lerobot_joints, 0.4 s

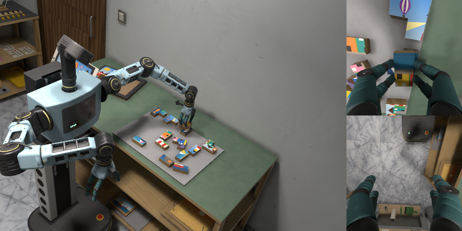R joints 113 48 -97 102 -73 97 144, 461 -191 291, 0 0 -100, 0 100 0, 112, tips 19 -66 131, 19 66 131, -19 66 131, -19 -66 131. L joints 31 95 -54 76 -80 69 73, 347 640 77, 1 1 -100, -4 100 1, 34, tips 19 25 130, 19 -26 131, -19 -26 131, -19 25 131. Torso joints 700. Base. Camera 1054 -806 1301, -39 70 -59, 81 57 15
{"right_j1.pos": 113.1, "right_j2.pos": 47.7, "right_j3.pos": -96.8, "right_j4.pos": 101.5, "right_j5.pos": -72.7, "right_j6.pos": 97.0, "right_j7.pos": 144.0, "right_grip.pos": 100, "right_thumb_x.pos": 18.6, "right_thumb_y.pos": -65.9, "right_thumb_z.pos": 131.2, "right_index_x.pos": 18.6, "right_index_y.pos": 65.7, "right_index_z.pos": 131.2, "right_middle_x.pos": -18.6, "right_middle_y.pos": 65.7, "right_middle_z.pos": 131.2, "right_ring_x.pos": -18.6, "right_ring_y.pos": -65.7, "right_ring_z.pos": 131.2, "left_j1.pos": 31.1, "left_j2.pos": 95.4, "left_j3.pos": -53.7, "left_j4.pos": 75.5, "left_j5.pos": -79.9, "left_j6.pos": 68.6, "left_j7.pos": 72.5, "left_grip.pos": 31, "left_thumb_x.pos": 18.7, "left_thumb_y.pos": 24.6, "left_thumb_z.pos": 130.5, "left_index_x.pos": 18.6, "left_index_y.pos": -25.9, "left_index_z.pos": 131.2, "left_middle_x.pos": -18.6, "left_middle_y.pos": -25.6, "left_middle_z.pos": 130.9, "left_ring_x.pos": -18.6, "left_ring_y.pos": 25.0, "left_ring_z.pos": 130.9, "t1.pos": 700.4, "forward.pos": 0.0, "left.pos": 0.0, "turn_left.pos": 0.0}

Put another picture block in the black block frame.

{"right_j1.pos": 113.2, "right_j2.pos": 47.6, "right_j3.pos": -96.8, "right_j4.pos": 101.4, "right_j5.pos": -72.7, "right_j6.pos": 97.1, "right_j7.pos": 143.9, "right_grip.pos": 100, "right_thumb_x.pos": 18.6, "right_thumb_y.pos": -65.8, "right_thumb_z.pos": 131.2, "right_index_x.pos": 18.6, "right_index_y.pos": 65.7, "right_index_z.pos": 131.2, "right_middle_x.pos": -18.6, "right_middle_y.pos": 65.7, "right_middle_z.pos": 131.2, "right_ring_x.pos": -18.6, "right_ring_y.pos": -65.7, "right_ring_z.pos": 131.2, "left_j1.pos": 32.5, "left_j2.pos": 117.3, "left_j3.pos": -78.4, "left_j4.pos": 88.0, "left_j5.pos": -58.7, "left_j6.pos": 51.8, "left_j7.pos": 82.2, "left_grip.pos": 18, "left_thumb_x.pos": 18.7, "left_thumb_y.pos": 16.3, "left_thumb_z.pos": 128.5, "left_index_x.pos": 18.6, "left_index_y.pos": -10.8, "left_index_z.pos": 127.1, "left_middle_x.pos": -18.6, "left_middle_y.pos": -12.0, "left_middle_z.pos": 127.4, "left_ring_x.pos": -18.6, "left_ring_y.pos": 10.8, "left_ring_z.pos": 126.9, "t1.pos": 699.5, "forward.pos": 0.1, "left.pos": -0.1, "turn_left.pos": 0.0}
